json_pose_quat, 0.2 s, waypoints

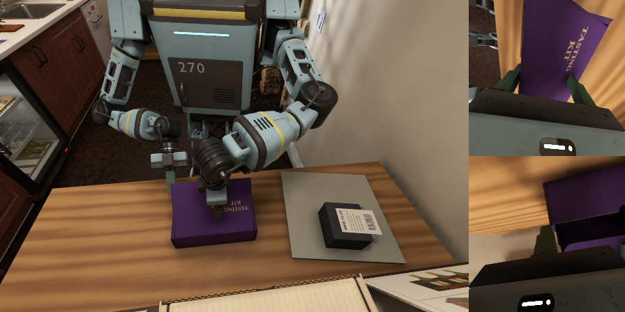R 459 -68 912, 80 17 -58, -21 98 -2, 0. L 504 89 960, -15 -3 -99, 97 19 -15, 87. Base. Camera 819 153 1495, -67 -4 -74, -8 100 2
{"right": {"position": [0.459, -0.068, 0.912], "rotation": [0.457, -0.100, 0.883, 0.042], "gripper": 0.000}, "left": {"position": [0.504, 0.089, 0.960], "rotation": [0.049, -0.633, -0.771, 0.057], "gripper": 0.087}, "base": [0.000, 0.000, 0.000]}

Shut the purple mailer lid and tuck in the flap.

{"right": {"position": [0.461, -0.068, 0.905], "rotation": [0.451, -0.101, 0.886, 0.041]}, "left": {"position": [0.503, 0.089, 0.950], "rotation": [0.016, -0.634, -0.773, 0.017], "gripper": 0.084}}
